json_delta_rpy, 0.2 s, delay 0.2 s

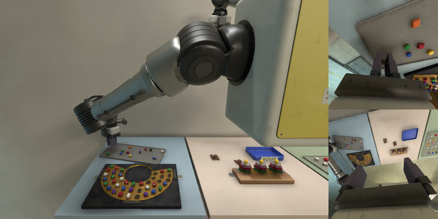R 526 46 569, 0 0 -100, 0 -100 0, 94. L 506 578 45, 1 0 -100, -69 -72 0, 13. Camera -340 317 456, 97 -2 -25, -2 -100 1

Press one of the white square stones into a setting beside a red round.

{"left": {"position": {"x": -35.6, "y": -28.3, "z": 6.5}, "rotation": {"roll": -0.2, "pitch": 0.4, "yaw": 4.7}, "grip": 0.00}}
